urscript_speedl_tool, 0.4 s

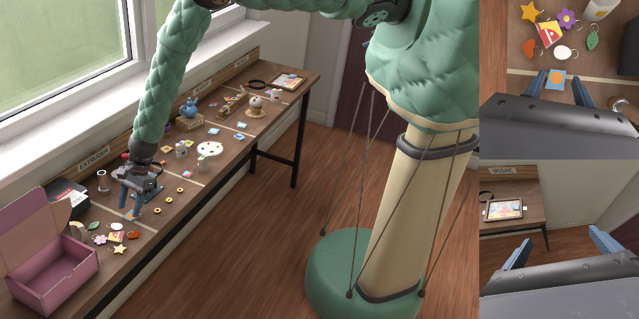R 666 694 2070, -59 59 55, 52 -25 82, 110. L -298 888 994, -23 92 -33, -82 0 57, 52. Base. Camera 927, 2 57 82, 100 -4 0

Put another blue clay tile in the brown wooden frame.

speedl(in_tool([0.000, 0.000, 0.000, 0.00, 0.00, 0.00]), a=5) # right
rq_move(0) # right
speedl(in_tool([-0.004, 0.000, 0.000, 0.00, 0.00, 0.00]), a=5) # left
rq_move(135) # left
set_base([0.000, 0.000, 0.000])
